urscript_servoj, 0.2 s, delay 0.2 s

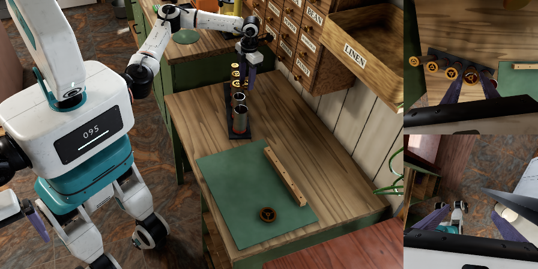R joints -2 123 34 117 -45 99 -126, 300 -310 397, -1 0 -100, -22 -97 0, 128. L joints 70 123 -78 88 -79 85 -141, 144 697 196, 0 0 -100, 96 -29 0, 51. Torso joints 312. Base. Camera 852 -265 1128, -49 48 -72, 71 70 -2
servoj([-0.0268, 2.1494, 0.6000, 2.0403, -0.7907, 1.7293, -2.1905]) # right
rq_move(0) # right
servoj([1.2140, 2.1511, -1.3540, 1.5387, -1.3779, 1.4922, -2.4622]) # left
rq_move(154) # left
set_torso([0.312])
set_base([0.000, 0.000, 0.0000])

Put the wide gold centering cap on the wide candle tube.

servoj([1.2129, 2.1560, -1.3570, 1.5324, -1.3782, 1.4909, -2.4722]) # left
rq_move(166) # left
